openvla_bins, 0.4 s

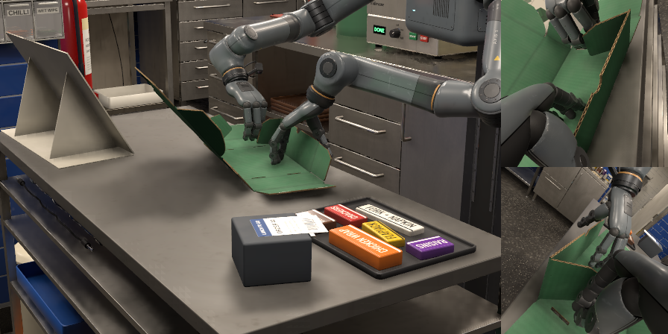R 13 -81 2007, 5 98 20, 46 15 -88, 0, tips 15 38 122, 24 49 124, 6 50 124, -13 51 121. L 121 -28 1873, 14 96 25, 95 -5 -32, 96, tips 17 13 122, 29 -106 124, 6 -106 124, -18 -107 121. Base. Camera 1404, -1 -95 -30

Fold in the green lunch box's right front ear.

148 138 111 132 102 121 0 128 128 128 128 128 128 128 128 128 128 128 128 128 128 128 128 128 128 255 128 128 128 128 128 128 128 128 128 128 128 128 128 128 128
